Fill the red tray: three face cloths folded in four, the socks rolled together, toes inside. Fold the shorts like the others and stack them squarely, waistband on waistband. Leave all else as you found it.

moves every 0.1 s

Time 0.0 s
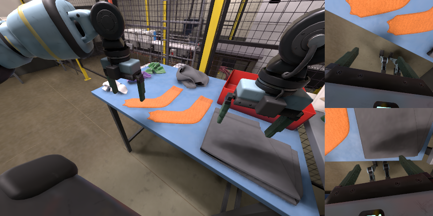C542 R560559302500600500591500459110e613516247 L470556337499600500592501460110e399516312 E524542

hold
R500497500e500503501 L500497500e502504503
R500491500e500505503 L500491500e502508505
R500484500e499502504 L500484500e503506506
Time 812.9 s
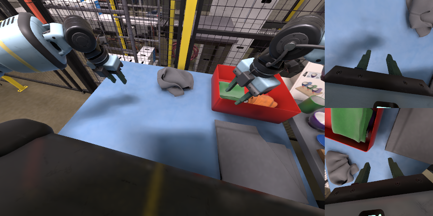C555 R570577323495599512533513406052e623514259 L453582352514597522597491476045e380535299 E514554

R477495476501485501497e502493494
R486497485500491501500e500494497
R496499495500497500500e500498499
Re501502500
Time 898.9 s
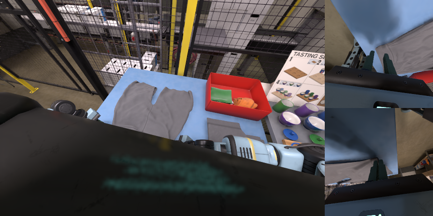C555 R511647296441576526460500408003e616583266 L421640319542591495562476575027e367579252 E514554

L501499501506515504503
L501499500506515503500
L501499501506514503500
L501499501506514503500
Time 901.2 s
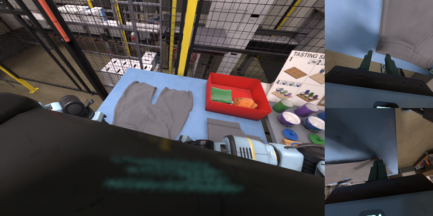C555 R511648296441576526460500408003e616583266 L423639320521598499598479497037e364570261 E514554

L503507499500503503500
L506515499500506506497
L506517499501507507500
L506516499501506506500
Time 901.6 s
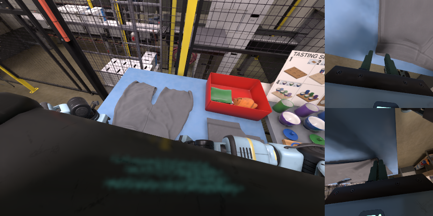C555 R511648296441576526460500408003e616583266 L425644319514599499598486490034e366574264 E514554

L504514499501504504500
L501512499
L500511500
L500511500
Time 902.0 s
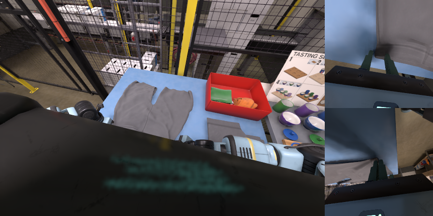C555 R511648296441576526460500408003e616583266 L426650319510599499598490486034e369579264 E514554

hold
L500502500500500500493
L501501500
L501501500500500500487
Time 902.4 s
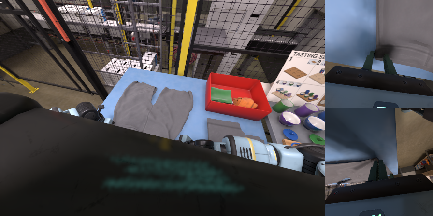C555 R511648296441576526460500408003e616583266 L426651319510599499599490486027e369580264 E514554

L502501500
L502500500500500500490
L502501499500500499490
L502501499500500500496
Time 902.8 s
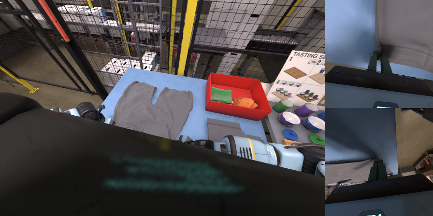C555 R511648296441576526460500408003e616583266 L426651319510599499598489486012e370580264 E514554

hold
L502501500500500500495
hold
L502502500
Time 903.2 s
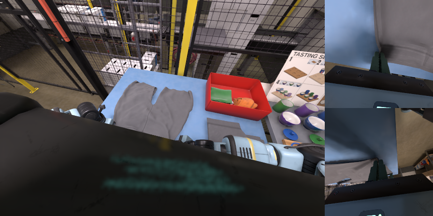C555 R511648296441576526460500408003e616583266 L427651319510599499598490486004e370581264 E514554

hold
hold
hold
L499498499
R501499500 L498495498
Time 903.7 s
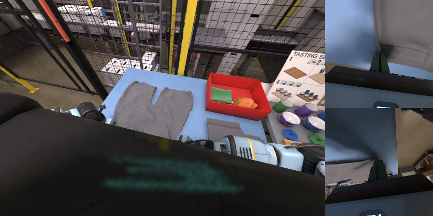C555 R511648296441576526460500408003e616583266 L427651319510599499598490486004e370581264 E514554

R501498500 L497493498
R501498500 L498492499
R501498500 L498492499
R501498500 L497493499
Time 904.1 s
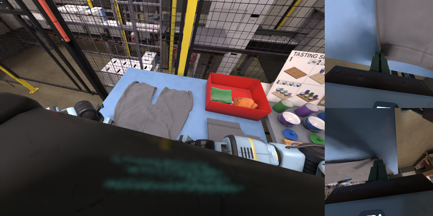C555 R511647296441576526460500408003e616582266 L426647318510599499598490486004e368577264 E514554

R501499499 L496496499
R501500498 L496499499
R501500498 L495500498
R501500498 L495500499
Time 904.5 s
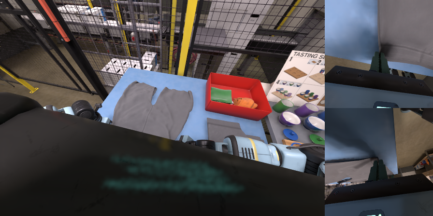C555 R512646295441576526460500408003e616582265 L425647318510599499598490486004e367575264 E514554

L497500500
R501500499
hold
hold
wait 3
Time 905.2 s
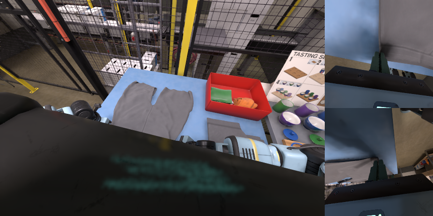C555 R512646295441576526460500408003e617582265 L424647318510599499598489486004e366574264 E514554

R501503500e499499501 L499502500
R501506500e498500501 L499505500
R500508500e498502500 L500507500
R500508500500501500506e498503499 L500507500
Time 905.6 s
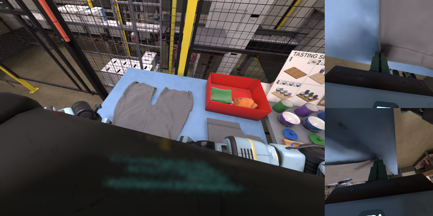C555 R512649295441576526460500408003e616583265 L424649318510599499598489486004e367576264 E514554

R501505500e499502499
Re500501500
L500500500
R500500500500500500510
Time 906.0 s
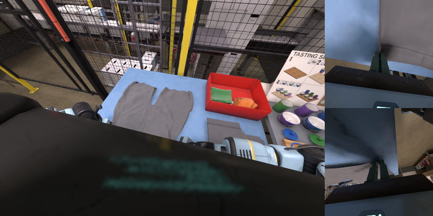C555 R512650295441576526459500409008e616583265 L424649318510599499598490486004e367576263 E514554

hold
R501499499500500499503
R506492497
R512485495499500498503
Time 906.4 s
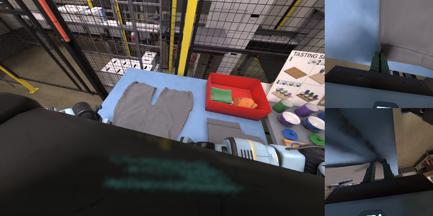C555 R513648295442577526459500409021e617582264 L424649318510599499598490486004e367576263 E514554

R514483495499500497500
R513484497499499497500
R512488506502495495500
R512492516504490492500
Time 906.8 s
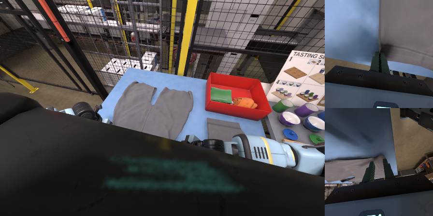C555 R519642295445580525462503408024e621575265 L424649318510599499598490486004e367576264 E514554

R512494521505487490500
R512494522506487490504e495468522
R512495521506487491500e493469520
R512494520506487491500
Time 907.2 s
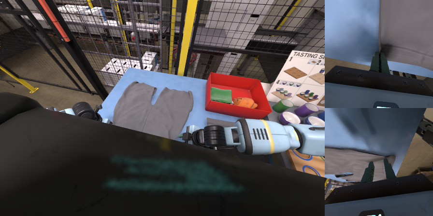C555 R525639304452585522482515403028e620562274 L424649318510599499598490486004e367576263 E514554

R512494520506487490500
R512495521506487490500
R511495521505487490500
R511494521505487490504
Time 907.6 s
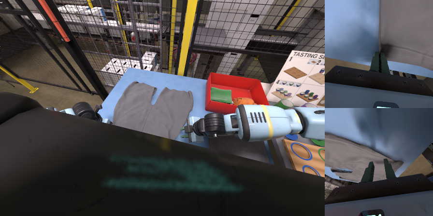C555 R530637313461590521505525403028e616551281 L424650318510599499598490486004e367576263 E514554

R512494521506488490500e489476511
R512494521506488491503e489478510
R512494521506487491500
R512495521506487490500
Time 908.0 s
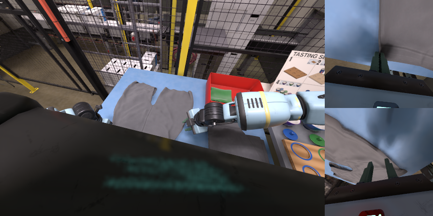C555 R535634322470593523527531409034e611541285 L424650318510599499598490486004e367576263 E514554

R512494521506487490500
R511494521506487490500
R511494521506488491500e493492504
R512495521505488491504e495494503
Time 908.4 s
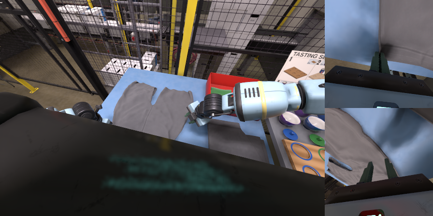C555 R540632332479594526549534420034e608536287 L424649318510599499598490486004e367576263 E514554

R513495521506487490500e497497502
R512494521506487490500e499501501
R511494521506488491500
R511494520506487491500
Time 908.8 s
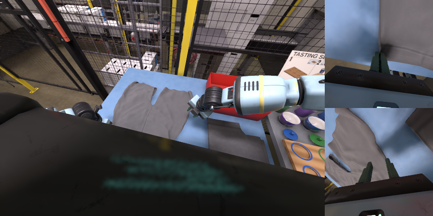C555 R546629341487594531568531434038e606535288 L424649318510599499598490486004e367576263 E514554

R512494521506487490500
R511495520505489491503e496499502
R507497512503493494500e500502500
Re501501499
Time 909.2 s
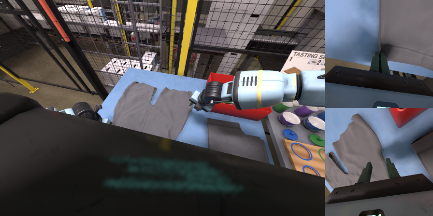C555 R550627348493593536582526448041e605534289 L424649318510599499598490486004e367576263 E514554

hold
hold
hold
hold
hold
